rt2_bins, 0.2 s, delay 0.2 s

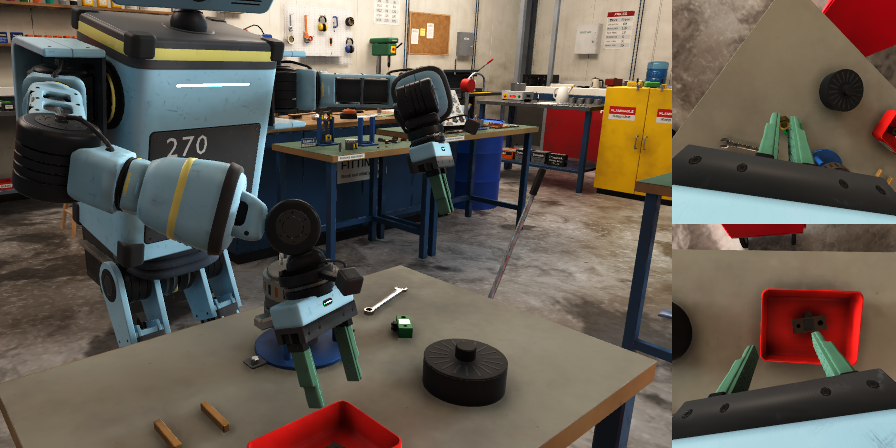R 633 -198 93, 35 2 -94, 12 -99 3, 72. L 516 233 230, 37 -2 -93, 26 -96 13, 12. Base. Camera 1068 -671 485, -65 71 -27, 73 68 1

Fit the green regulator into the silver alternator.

0 106 165 137 124 144 145 75 128 128 128 128 128 128 255 128 128 128
